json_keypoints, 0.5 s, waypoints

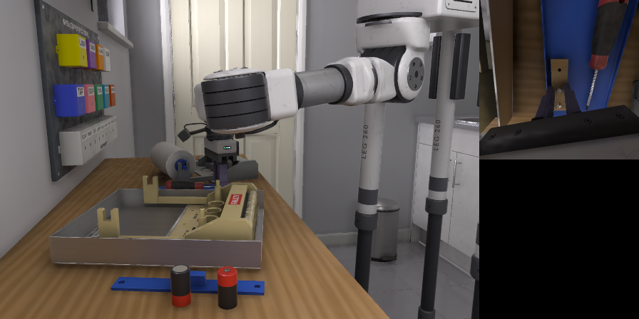R 469 -298 31, -1 0 -100, -10 -99 0, 19. Base. Camera 861 565 278, -45 -87 -19, -89 46 -1
{"arm": {"points": [470.2, -298.0, 150.6, 471.2, -278.8, 30.5, 467.2, -317.7, 30.7]}, "base": [0.0, 0.0, 0.000]}

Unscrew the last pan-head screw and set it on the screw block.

{"arm": {"points": [481.1, -285.7, 235.1, 485.5, -267.1, 115.1, 474.6, -304.7, 115.2]}}
